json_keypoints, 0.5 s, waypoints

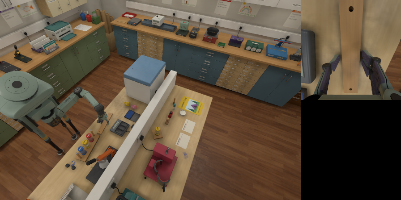R 613 266 20, 0 0 -100, -98 -20 0, 62. Base. Camera 1416 -236 1384, -30 56 -77, 88 48 1
{"arm": {"points": [613.1, 266.3, 139.9, 653.8, 274.7, 20.0, 573.1, 258.0, 19.8]}, "base": [0.0, 0.0, 0.000]}

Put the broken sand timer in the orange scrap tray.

{"arm": {"points": [610.4, 253.7, 220.6, 652.9, 250.7, 101.6, 577.3, 226.5, 101.7]}, "base": [-0.2, -0.1, 0.000]}
